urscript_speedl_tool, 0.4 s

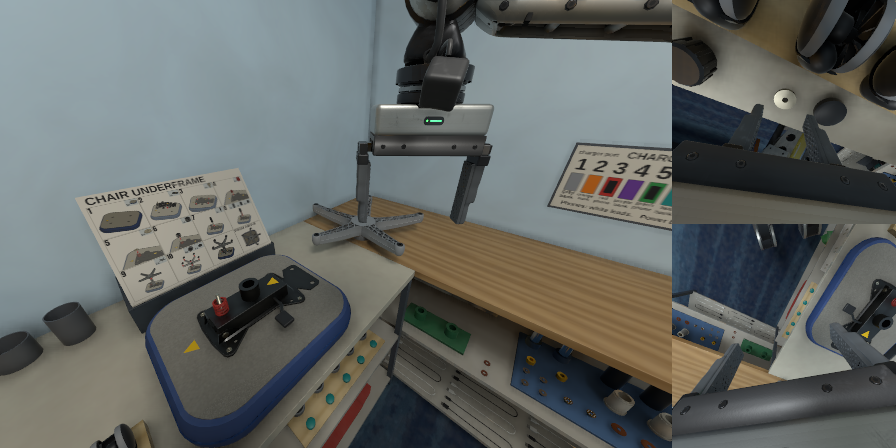R 95 117 261, 0 100 0, -100 0 3, 110. L -395 490 -28, 16 98 -8, 49 0 87, 51. Base. Head 2 27. Camera 548, 0 46 89, 100 0 0

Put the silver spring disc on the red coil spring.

speedl(in_tool([0.000, 0.000, 0.000, 0.00, 0.00, 0.00]), a=5) # right
rq_move(0) # right
speedl(in_tool([0.000, 0.001, 0.023, -0.01, 0.00, -0.01]), a=5) # left
rq_move(137) # left
set_base([0.000, 0.000, 0.000])
set_head([0.00, 0.00])
